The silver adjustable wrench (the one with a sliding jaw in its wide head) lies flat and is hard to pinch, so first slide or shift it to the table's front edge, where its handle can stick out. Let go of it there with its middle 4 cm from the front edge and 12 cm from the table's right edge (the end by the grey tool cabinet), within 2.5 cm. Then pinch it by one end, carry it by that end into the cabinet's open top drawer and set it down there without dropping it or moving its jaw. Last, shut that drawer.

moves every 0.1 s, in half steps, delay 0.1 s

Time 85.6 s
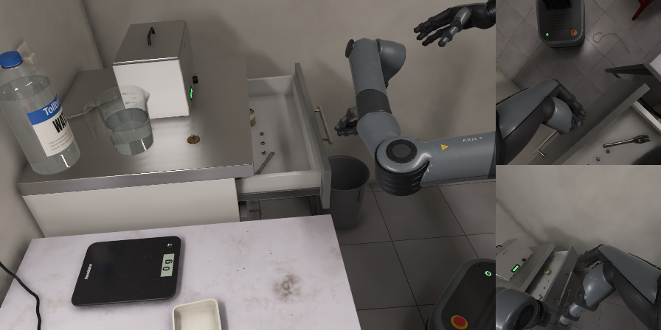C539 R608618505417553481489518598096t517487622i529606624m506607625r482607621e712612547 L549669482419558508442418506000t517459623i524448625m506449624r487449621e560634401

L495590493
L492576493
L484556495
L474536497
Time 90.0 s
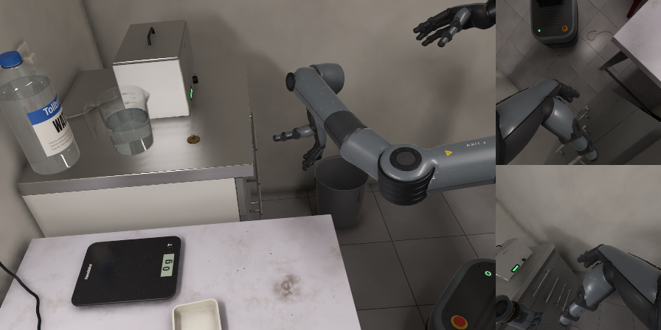C539 R608618505417553481489518598096t517487622i529606624m506607625r482607621e712612547 L516678473424564507436423505096t517513622i529395624m506393625r482393621e560633394

hold
hold
hold
hold
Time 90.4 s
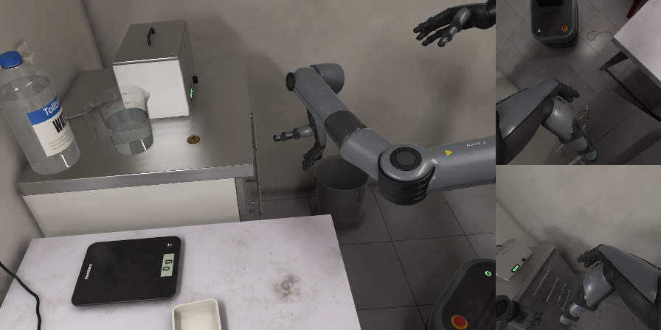C539 R608618505417553481489518598096t517487622i529606624m506607625r482607621e712612547 L516678474424564507436423505096t517513622i529395624m506393625r482393621e560633394

hold
hold
hold
hold
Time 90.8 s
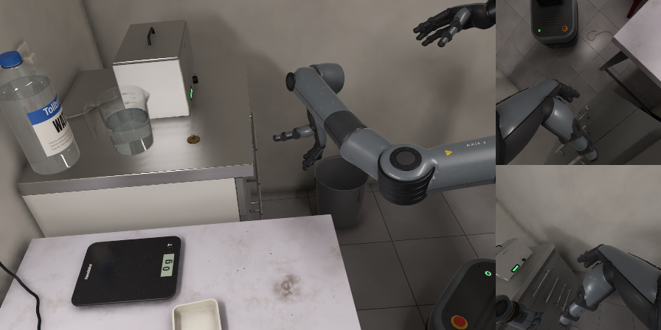C539 R608618505417553481489518598096t517487622i529606624m506607625r482607621e712612547 L516678474424564507436423505096t517513622i529395624m506393625r482393621e560633394

done
